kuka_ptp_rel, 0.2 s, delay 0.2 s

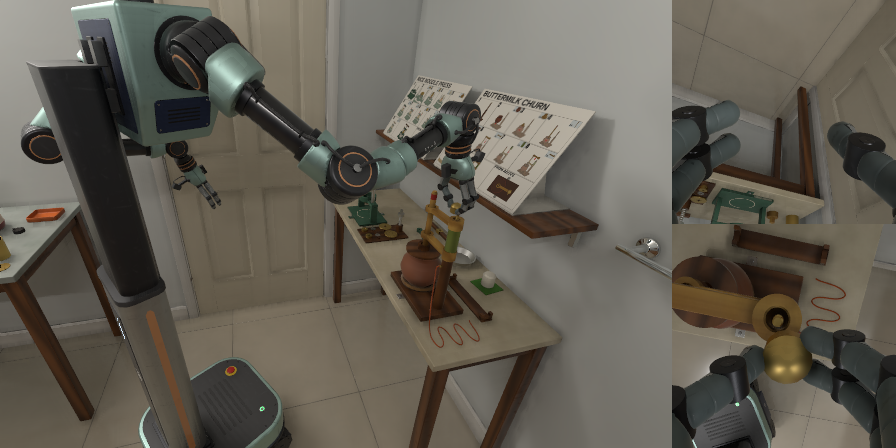R joints 28 42 79 36 -97 97, 560 -529 383, 21 -7 -97, -27 -96 1, 19, tips 0 -18 144, 12 18 146, -12 18 146. L joints -51 10 136 6 -63 -87, 242 248 229, 37 -4 -93, 9 100 -1, 54, tips 0 36 146, 12 -35 146, -12 -35 147. Torso joints 938. Base. Camera -237 -863 758, 63 61 -48, 71 -71 3

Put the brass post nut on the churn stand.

R: PTP_REL {A1 1.21, A2 -0.94, A3 -1.56, A4 -1.27, A5 -0.07, A6 -0.83}
R: GRIP(4.2)
